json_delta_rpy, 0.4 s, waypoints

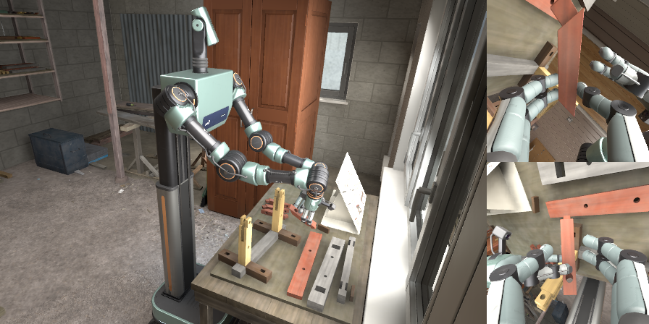R 601 -84 230, -11 44 -89, -12 -89 -43, 39, tips 0 -29 145, 12 28 146, -12 28 147. L 548 -55 212, -11 -89 -43, 54 -42 73, 17, tips 0 17 145, 12 -18 146, -12 -17 147. Base. Camera 781 -1169 915, -37 84 -40, 91 41 3

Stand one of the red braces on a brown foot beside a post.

{"right": {"position": {"x": -2.8, "y": 10.7, "z": -20.8}, "rotation": {"roll": -0.6, "pitch": 0.4, "yaw": 1.0}, "thumb": {"thumb_x": 0.0, "thumb_y": -0.4, "thumb_z": -0.5}, "index": {"index_x": 0.0, "index_y": 0.1, "index_z": -0.1}, "middle": {"middle_x": 0.0, "middle_y": 0.1, "middle_z": -0.1}}, "left": {"position": {"x": -1.0, "y": -0.3, "z": 0.4}, "grip": 0.02, "thumb": {"thumb_x": 0.0, "thumb_y": -29.0, "thumb_z": -15.1}, "index": {"index_x": 0.0, "index_y": 23.9, "index_z": -11.0}, "middle": {"middle_x": 0.0, "middle_y": 25.9, "middle_z": -12.0}}, "base": {"forward": -0.1, "left": 0.1, "turn_left": 0.0}}
